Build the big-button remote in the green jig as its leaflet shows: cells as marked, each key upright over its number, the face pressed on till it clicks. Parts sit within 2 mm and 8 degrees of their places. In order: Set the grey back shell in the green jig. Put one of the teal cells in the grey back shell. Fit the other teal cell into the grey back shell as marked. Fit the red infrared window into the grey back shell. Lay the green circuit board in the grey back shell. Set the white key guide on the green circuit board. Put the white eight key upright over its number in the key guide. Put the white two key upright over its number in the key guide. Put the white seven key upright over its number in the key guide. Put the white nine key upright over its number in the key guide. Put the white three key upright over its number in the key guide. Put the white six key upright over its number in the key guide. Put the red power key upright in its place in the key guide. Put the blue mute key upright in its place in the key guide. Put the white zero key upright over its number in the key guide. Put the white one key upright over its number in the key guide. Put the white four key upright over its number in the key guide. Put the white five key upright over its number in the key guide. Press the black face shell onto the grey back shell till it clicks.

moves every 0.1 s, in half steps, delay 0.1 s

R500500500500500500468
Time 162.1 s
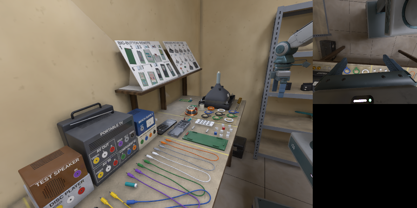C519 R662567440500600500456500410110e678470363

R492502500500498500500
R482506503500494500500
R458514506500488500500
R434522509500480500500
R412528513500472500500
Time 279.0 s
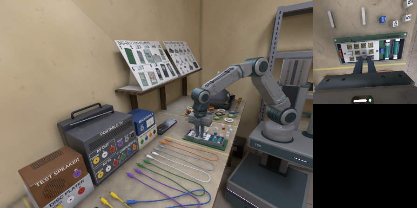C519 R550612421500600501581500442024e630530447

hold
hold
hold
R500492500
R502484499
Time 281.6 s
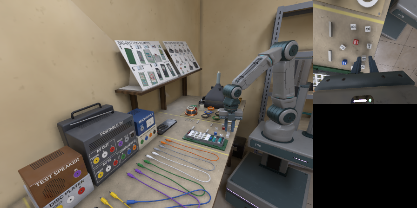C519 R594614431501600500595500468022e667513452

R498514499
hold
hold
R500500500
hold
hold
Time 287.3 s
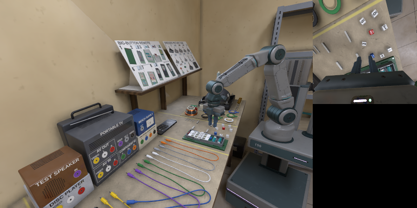C519 R579609444499600500551501414022e660515454

R530524516499514498500
R510518505
R501506502500502500500
hold
hold
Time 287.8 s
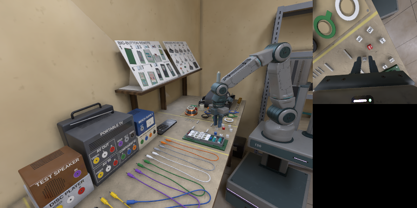C519 R584613447500600500542500409022e662514454

R500500500
R500502500
R496504499
R494510500
R493514498
R496516499
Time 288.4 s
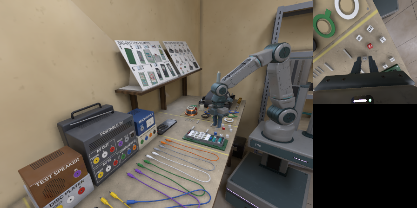C519 R583614447500600500542500409022e661515454

R498514499500498500500
R500510500
hold
hold
hold
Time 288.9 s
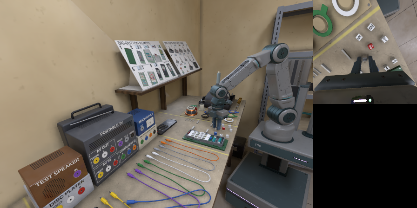C519 R583617446500600500543500410022e659515454

R500500500500500500491
hold
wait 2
R500496500
R500488500
R500480500
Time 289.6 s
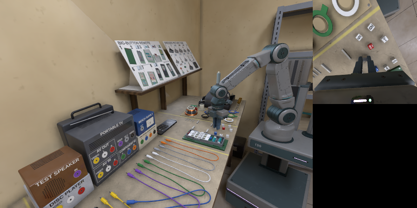C519 R583616446500600500543500410014e660515454

R498472501
R489466497500496500500
R475458493500490500500
R449462483501480498500
R423476476502468499500
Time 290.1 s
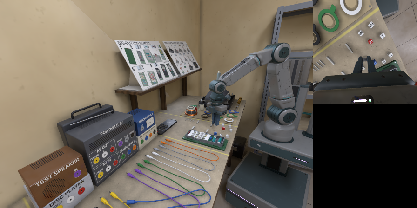C519 R578607445500600500549500413014e659515454

R401492468500460500500
R393498468500456500500
R395502468500458500500e405546502
R404508469501460502500
R425514478499470502500
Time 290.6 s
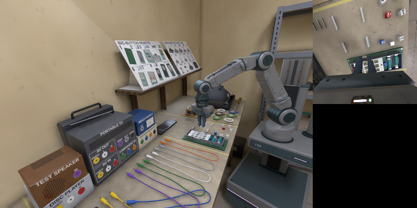C519 R553606438500600501576500435014e636525453

R454520484499482502500
R479518493500492500500
R493510498
hold
R500500500499500502500
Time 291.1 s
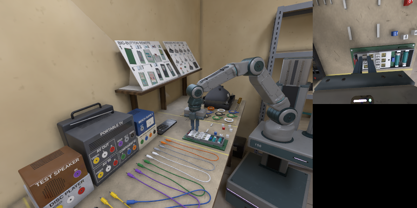C519 R547610436500600501581500442014e630529453

hold
hold
R502504501
R502508501
R502512501
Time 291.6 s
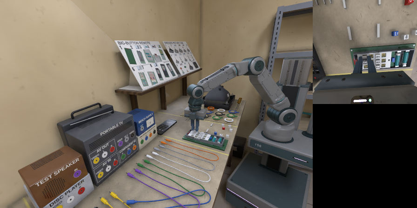C519 R547610436499600500581501442014e631529453

R500512500
hold
hold
R500500500
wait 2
R501500502500500500505
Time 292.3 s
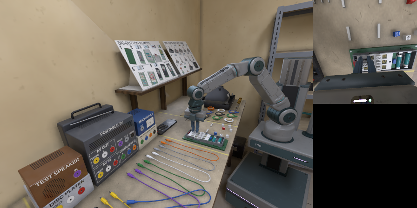C519 R547612436499600500581501442014e630529453

hold
R500500500
hold
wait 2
R500492500
R501484502
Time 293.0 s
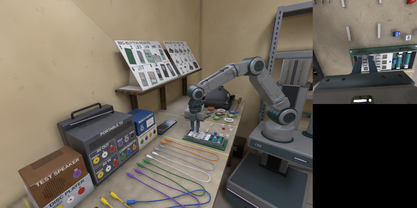C519 R547612436499600500581501442019e630529453

R507480504500504500500
R519484507499514498500
R542488517499532498500
R568494526500548500503
R590494537502564499500
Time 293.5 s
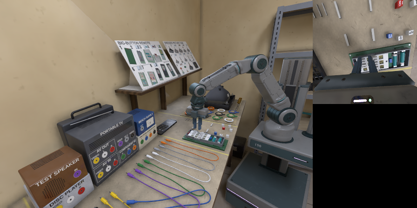C519 R555608439500600500569500427020e638524453

R601498542500572500500
R606498544500576500500
R608498544500578500500
R606498542501578498500
R606502542499576498500
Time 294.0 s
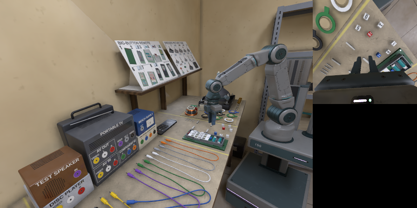C519 R581608449499600500510500401022e662514454

R599508540499570498500
R585514534499560498500
R554522522501540498500
R529522513502522499500
R509516504
